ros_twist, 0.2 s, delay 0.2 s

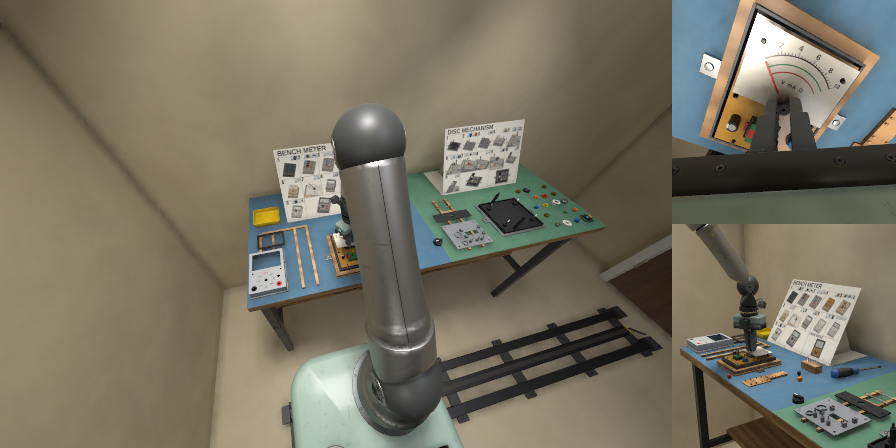R 487 -43 65, 0 -1 -100, 51 -86 0, 10. Base. Head -14 48. Camera 8 131 728, 64 -16 -75, -24 -97 0

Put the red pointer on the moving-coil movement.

twist: {linear: {x: 0.000, y: 0.000, z: -0.010}, angular: {x: 0.00, y: 0.00, z: 0.00}}
gripper: {position: 0.000}
cmd_vel: {linear: {x: 0.000, y: 0.000}, angular: {z: 0.00}}
head: {pan: 0.00, tilt: 0.00}
